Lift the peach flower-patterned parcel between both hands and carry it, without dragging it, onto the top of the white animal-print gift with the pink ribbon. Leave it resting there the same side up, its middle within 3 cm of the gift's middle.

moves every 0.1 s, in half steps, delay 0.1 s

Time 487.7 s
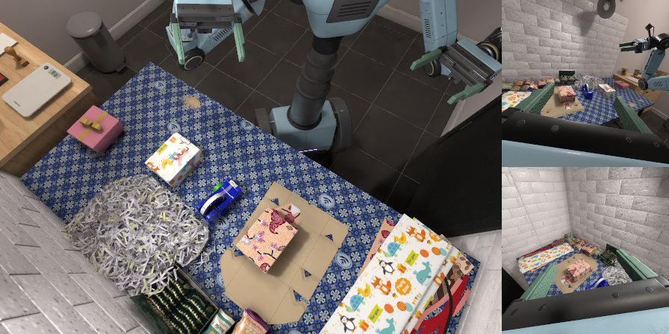C568 R481593347516529406405480477110e447647412 L605617350410507456457508590110e666670420

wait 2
R507498499500496500500
R514498498497492501500
R524496497496486503500e498500504
R533494497494480504500e495496509
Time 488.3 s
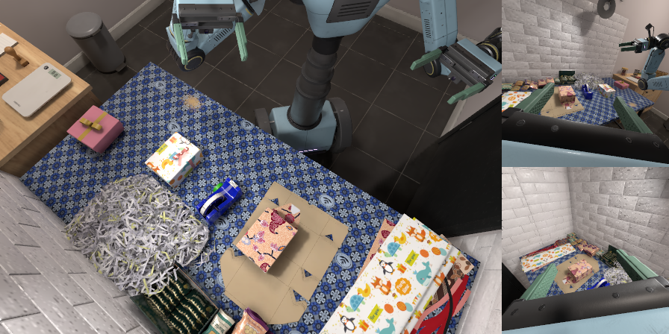C568 R483593346520528406406479474110e447647411 L605617350410507456457508590110e666670420

R543492499494474504500e494496508
R551490501493470501500e495498504
R559486503489464499500e496498507
R563482508487460498500e495498509
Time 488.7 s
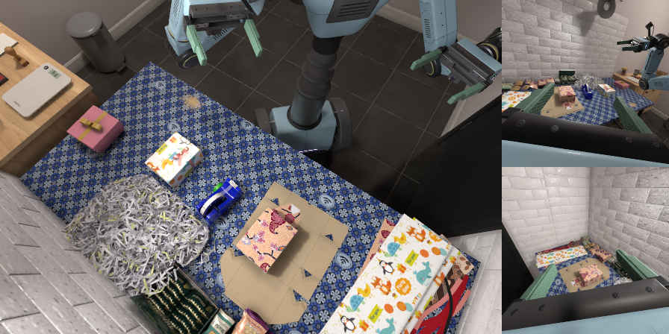C568 R493591346538524411413476457110e446646413 L605617350410507456457507590110e666671420

R565478513485460494500e495496509
R567472519483458489500e495496511
R565464522481456484500e495496511
R557456525480458478500e495494511
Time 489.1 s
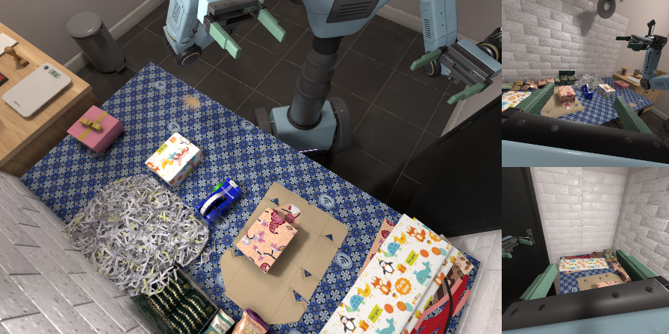C568 R507586349565511425429473435110e444645415 L605617350410507456457507590110e666671420

R547448526481462472500e492494512
R535440524482466464500e493494510
R518434518483472458500e495494511
R499430506484478452500e494494512
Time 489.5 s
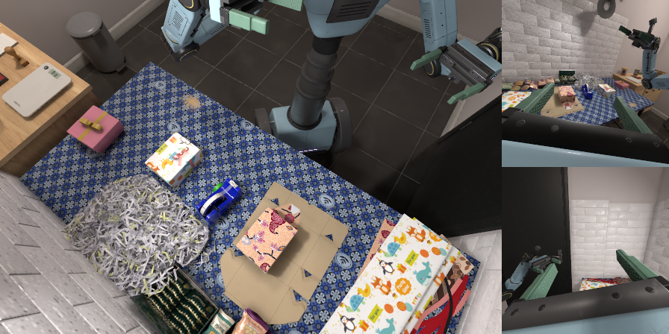C568 R516574354582485445443477421110e442643417 L605617350410507456457508590110e667671420

R479428494489488447500e495492511
R456434475493498443500e495492511
R439446457501508442500e495490511
R421462435509518442500e492490512
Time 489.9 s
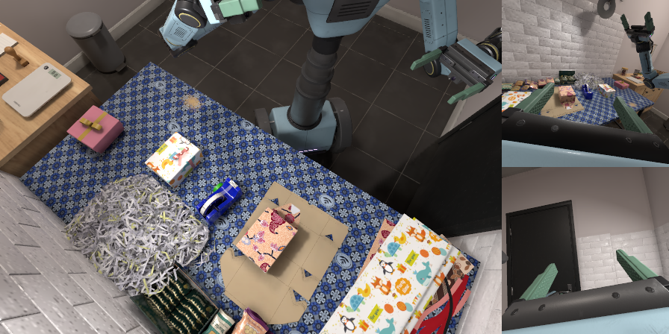C568 R510560351573450453443494418110e441641420 L605617350410507456457508590110e666670420

R406482420516526443500
R395512406525534447500e492488512
R388540398534540452500e490486511
R386574394546546458500e491486509
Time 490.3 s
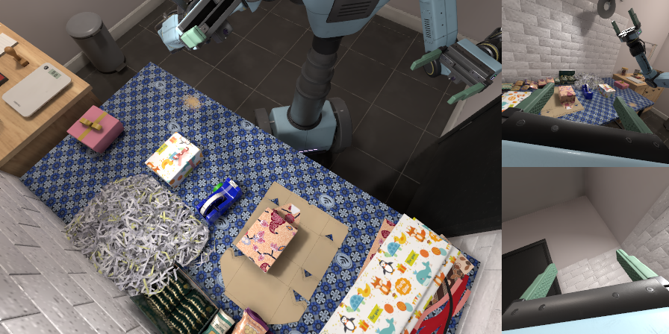C568 R490558333537436433432530433110e439639422 L605617350410507456457508590110e666670420

R388602402553548466500e493486510
R395628415560548475500e493486510
R404650433565546479500e494488508
R412668453570542486500e494488508
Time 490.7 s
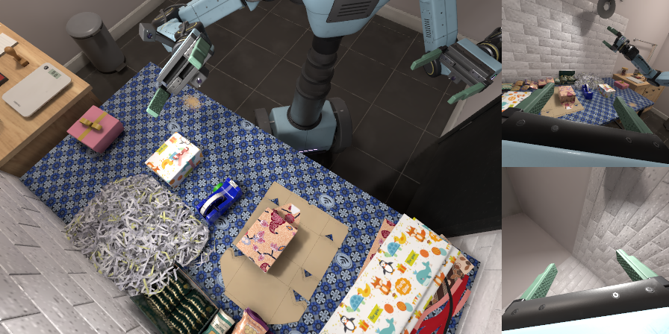C568 R466582314496465407427565479110e438636424 L605617350410507456457508590110e666670420

R422672476573538493500e492486507
R430674500576534496500e493484505
R440670521577528499500e495490506
R448662541576520501500e499496506
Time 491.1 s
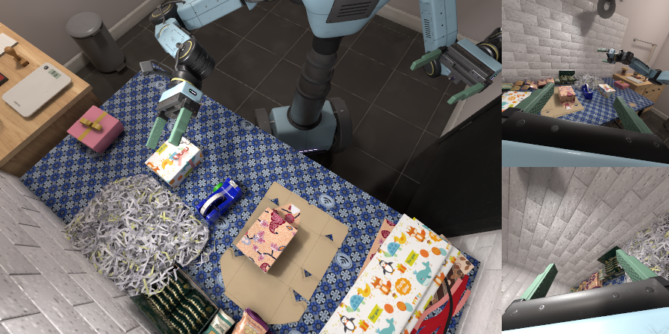C568 R450619310469518407432565535110e437634425 L605617350410507456457507590110e667671420

R457648557575514502500e498498508
R465634568572508503500e499500506
R475616570567502501500e501504507
R481600571562498498500e501504507
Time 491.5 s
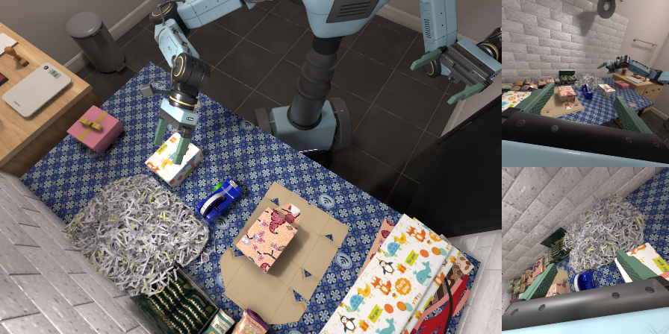C568 R441650323461562432436534569110e436634427 L605617350410507456457507590110e666671420

R490582569555494497500e501504507
R494566564547494495500e501506507
R500548554539494495500e500502504
R501536543530494495500e500502504
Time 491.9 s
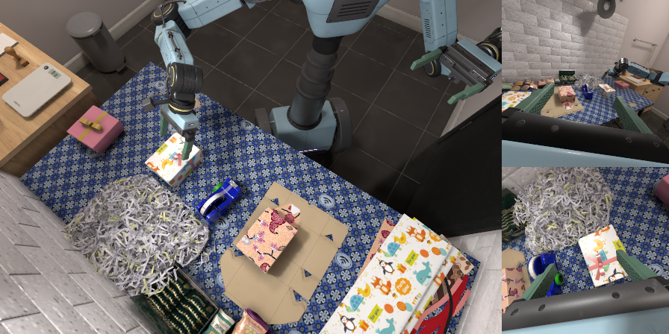C568 R439666337465584459434508574110e437636429 L605617350410507456457508590110e666670420

R501524530520494497500
R501514516511496497500
hold
hold
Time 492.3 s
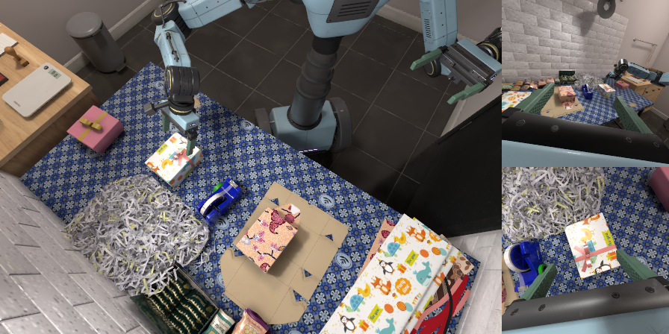C568 R439671342469590469431500572110e437636430 L605617350410507456457508590110e666670420

R500500500
hold
R500500500500500500479 L498502499
R494510495 L488512494
R488526487500502500460 L474524485499500497500
R485542486500502500471 L458540472493500492500
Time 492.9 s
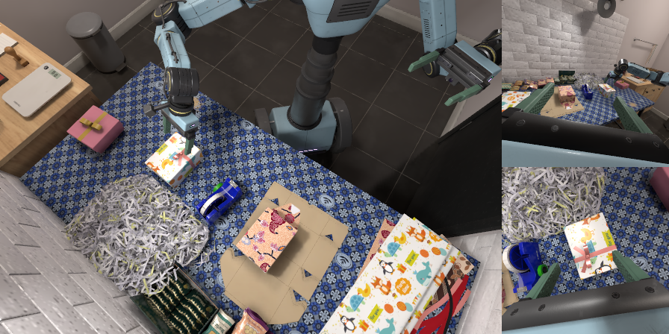C568 R438673342468590470431500573089e437636430 L603619349410508456457508590110e666671420

R486550484500500500464 L447554464487500486500
R490550488500500500500 L442560464481500479500
R493546492 L444556465477500475500
R497540496 L450550466474500471500
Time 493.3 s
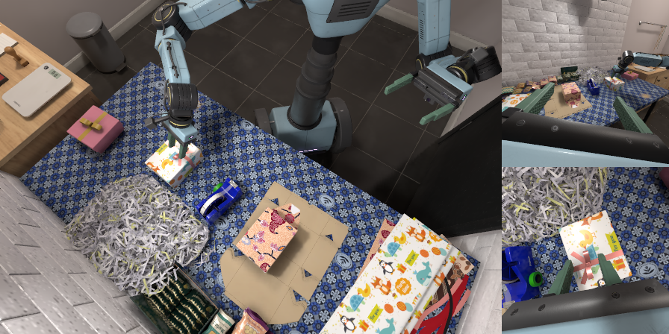C568 R436683339468590470432500573046e437637428 L592630341412513455459523588110e660673418

R498534499500502500488 L455548466474498471500
R498524499 L453550465473498473500
R500516500500500500482 L451552464475500474500e470502485
R500512500 L447556459475500474500e464502482
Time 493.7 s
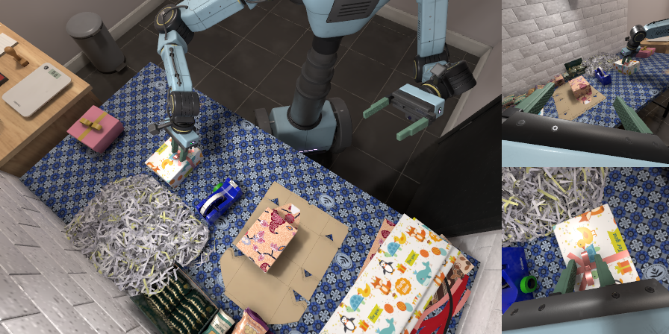C568 R435689338468590470432500574028e438639428 L581641334416522451466547581110e656672415

R500510500500500500487 L440562456475500474500e463500481
L434566453473500473500e459498479
L435566451473500473500e456496480
R500512500 L437566452475500474500
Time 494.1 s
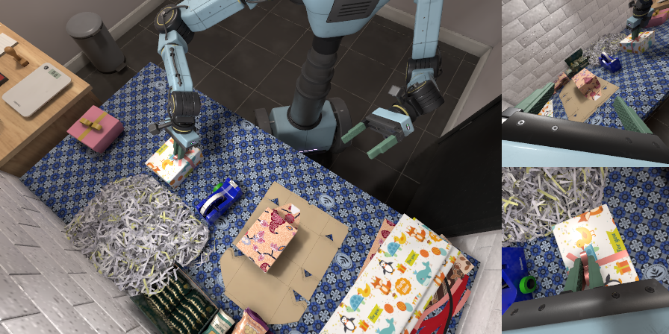C568 R435689338467590470432500574012e438639428 L568654324420529447478568570110e647672411

L440564456475500474500
L442558459475498474500
L446554466475498474500
L451550468473500473500
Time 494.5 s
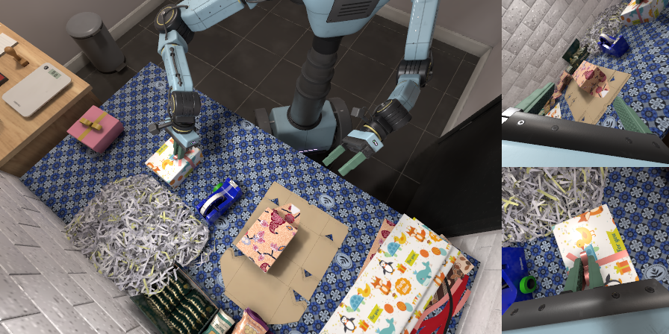C568 R435689338467589470432500574012e438639428 L556668315427533441493583556110e638671406

L455548470473500473500
L455546470475500474500
L452544466475500474500
L448544457479500476500
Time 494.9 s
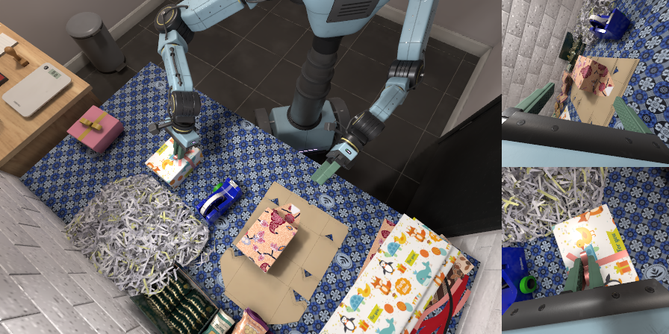C568 R435689338467589470432500574012e438639428 L546678309433535434511592538110e629669403

L443546453481498479500
L448536453487498486500
L458530458495500493500
L480526474499500497500
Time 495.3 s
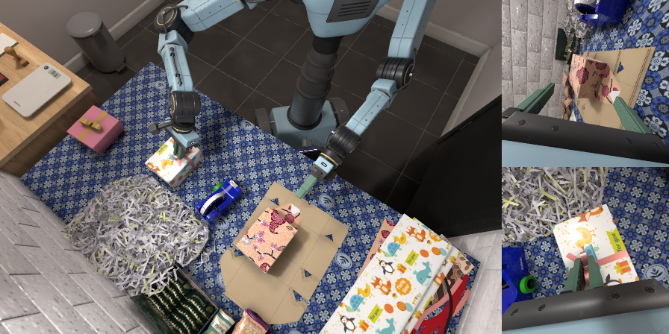C568 R435689338467589470432500574012e438639428 L534686299438535430523594527110e615661397

L495528488
L499528497
L499524497
L498520499
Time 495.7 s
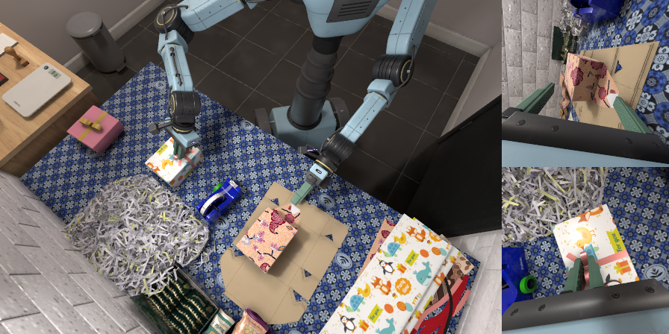C568 R435689338467589470432500574012e438639428 L533692297438535430523593527110e610655394

L498516499e499490493
L500514500e501492494
Le499498497
hold
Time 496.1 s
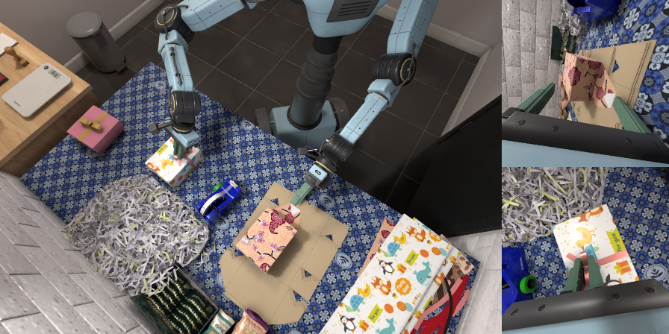C568 R435689338467589470432500574012e438639428 L533693297438535430523594526109e609653393

hold
R505508503501502498500 L502514505
R511502505501504498500 L506514510
R526500515501510498500 L510514516
R537500524501518498500 L516514522
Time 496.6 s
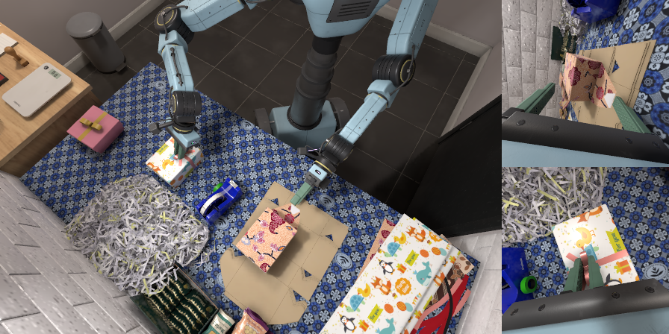C568 R436689339467589470433500575012e438639428 L533693297438534429523594525108e610655394

R549500527503524499500 L521514524
R557500529503526499500 L523514525
R560500528501526498500e515530488 L522514523
R561500526500526500500 L520514522
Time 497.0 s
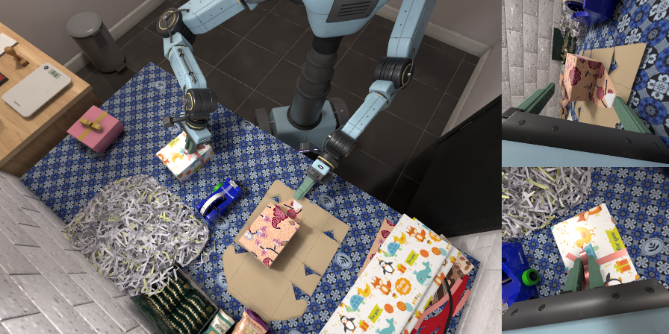C568 R446689344463590477446500584012e440642427 L535693301438534429523594525108e615662398

R560500524500526500500 L518514518
R561500522501526498500e519522472 L515514514
R562500520500526500500e514508464 L512506508
R560500519500526500500e513502462 L509494505
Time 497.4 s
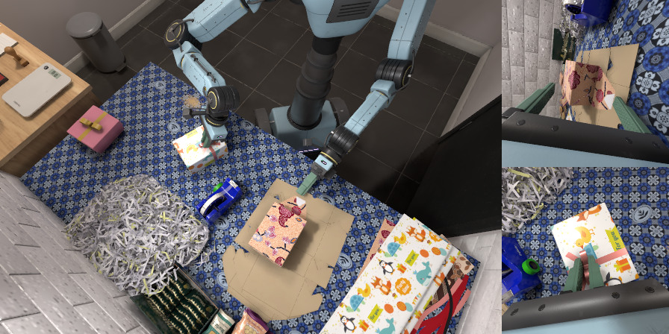C568 R459689350459590484464500593012e444648423 L538693305438534429523594525109e618666402

R551498515500522500500e514504464 L506480501
R546498512500518500500e514506469 L503464499
R534498508500514500500e511502474 L501446498505500503500
R521500506500510500522e505496482 L505434496509500509500
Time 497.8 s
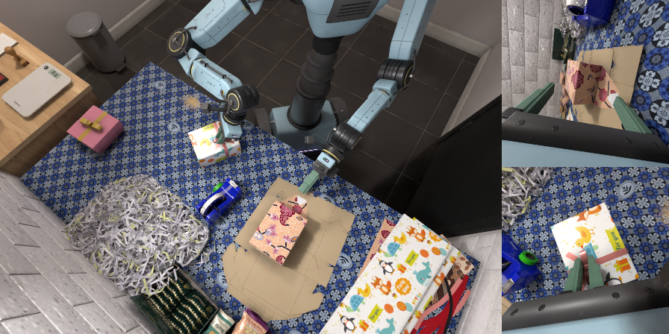C568 R470689353457590491480500598012e446649415 L539689305438536430523593527110e620667402

R510500503500506500500e499492488 L507430490516498517500
R504496500e496488491 L507438486522498523500
R501486498e491478491 L506446483525500526500
R500472496500498500500e488466485 L508458484527498527500
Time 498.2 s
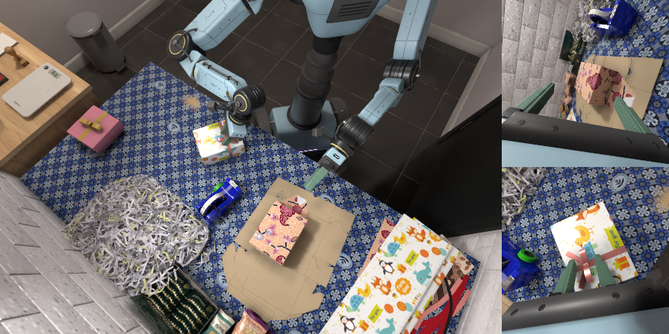C568 R473689354456590493485500599034e447648412 L540674303435536433513592537110e622663398

R502450487500492500500e488456476 L507462486527498527500
R506430476499486502500e488444467 L505462487527498527500
R511418461496480503500e493442461 L503460486525498526500
R516414447493476501493e498446461 L503458486526496524500
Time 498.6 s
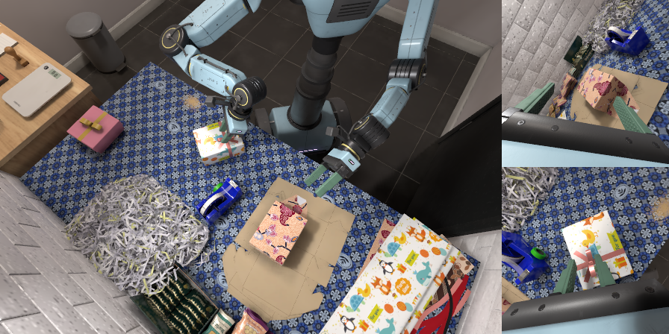C568 R474678351456589490480501598034e444638407 L541666300428535439494583555110e623659394

R518420438490472497500e503454463 L501456489527496525500
R520424430488470494486e502456470 L501454489527496525500
R523428424486468493500e508468471 L501454489526496524500
R523430420488468492494 L501450489525496526500
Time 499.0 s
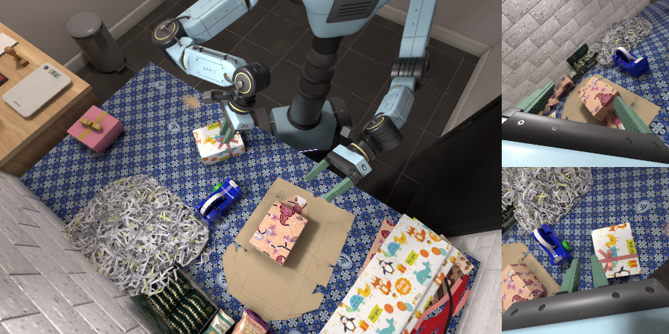C568 R478661338461589476461508592020e444628399 L542656298424532444478568570110e621654391

R523432420490468493500 L500450491527496527500
R525432421490468493494 L501452494527496525500
R526432423494470495500 L501450494526496524500
R526430423495472497494 L502452496526496524500
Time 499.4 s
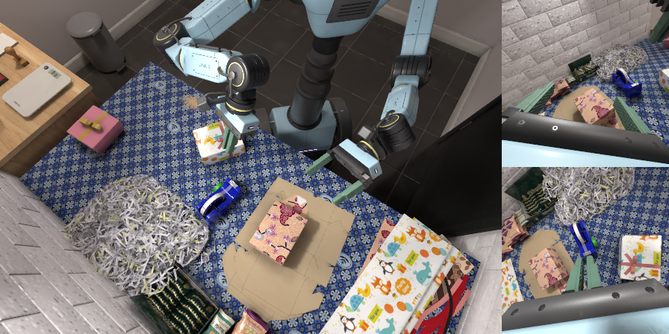C568 R483646321473588462441517579006e449625391 L542645296419528448464547581110e619650389

R527428426496472498500 L504452497527494525500e503484490
R528428431496474498500 L504454497527494525500e505484491
R529428430498474499500 L500454496525496526500e508480488
R528438427497476501500 L494456495525496526500e505478487
